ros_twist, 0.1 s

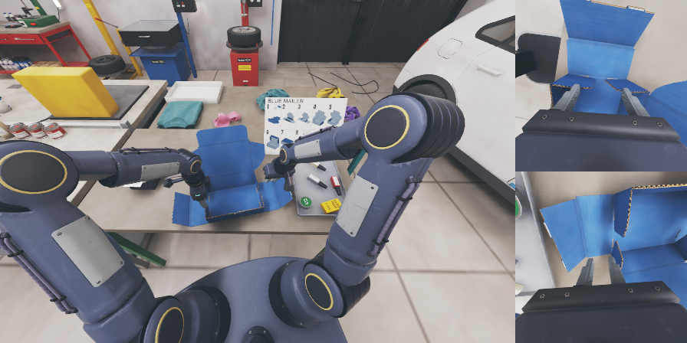R 460 -175 990, 29 18 -94, -3 98 18, 27. L 455 114 973, 6 0 -100, 100 2 6, 79. Base. Camera 43 -18 1588, 61 -14 -78, -23 -97 0

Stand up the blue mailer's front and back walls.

right_twist: {linear: {x: -0.015, y: -0.113, z: 0.048}, angular: {x: 0.37, y: 0.94, z: 0.14}}
right_gripper: {position: 0.000}
left_twist: {linear: {x: 0.004, y: -0.004, z: 0.000}, angular: {x: -0.01, y: 0.08, z: -0.06}}
left_gripper: {position: 0.083}
cmd_vel: {linear: {x: 0.000, y: 0.000}, angular: {z: 0.00}}
